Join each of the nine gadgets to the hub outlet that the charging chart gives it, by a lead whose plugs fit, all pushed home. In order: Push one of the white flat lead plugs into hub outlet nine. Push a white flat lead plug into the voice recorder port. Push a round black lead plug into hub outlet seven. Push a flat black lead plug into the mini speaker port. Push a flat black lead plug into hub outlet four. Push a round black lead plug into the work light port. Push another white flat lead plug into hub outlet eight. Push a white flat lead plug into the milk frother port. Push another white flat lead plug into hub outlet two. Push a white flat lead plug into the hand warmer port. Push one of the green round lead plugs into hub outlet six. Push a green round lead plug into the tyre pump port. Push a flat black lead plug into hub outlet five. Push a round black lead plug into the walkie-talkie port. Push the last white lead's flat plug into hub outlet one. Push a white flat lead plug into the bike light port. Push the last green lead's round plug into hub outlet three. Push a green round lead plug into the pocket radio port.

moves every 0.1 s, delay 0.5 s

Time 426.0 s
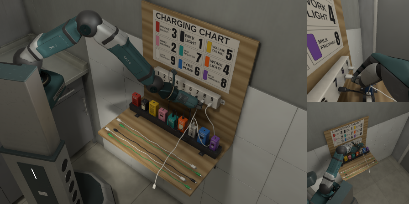C543 R551733500558568545564496423000t516539624i516554625m506544567e441636504

Rm500500498
hold
R502501505
Rm500501499
hold
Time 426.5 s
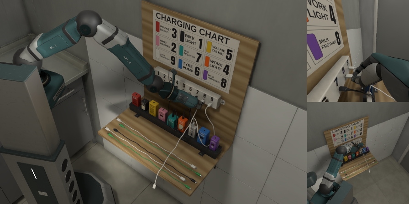C543 R551733500558568545565496424000t516542623i521552625m507545565e441636504

hold
hold
hold
R501503505
R500504505
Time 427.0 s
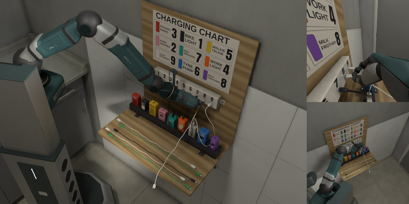C543 R551733500558568545564496424000t516543623i522552625m507545563e441636504

R499504505
hold
R501502505
R502502505
R502502506
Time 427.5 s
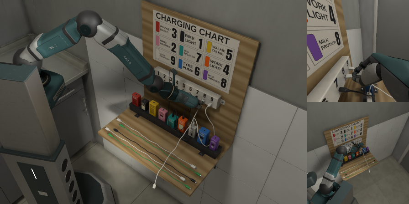C543 R551733500558568545564496424000t516543623i522552625m506545562e441636504

R502501507
hold
hold
R502502506
hold
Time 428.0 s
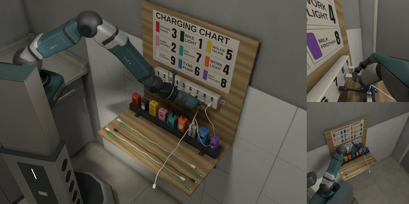C543 R551734500558568545564496424000t515543623i522552625m506545562e442637504

hold
hold
R502502507
R502502508500499500500
hold
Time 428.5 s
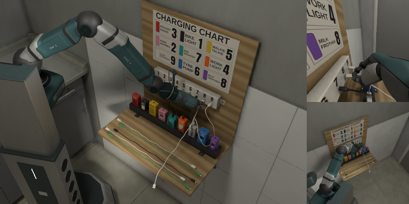C543 R551734500558568545564496424000t515543623i522552625m506545562e442637504

R503502509
hold
hold
hold
hold
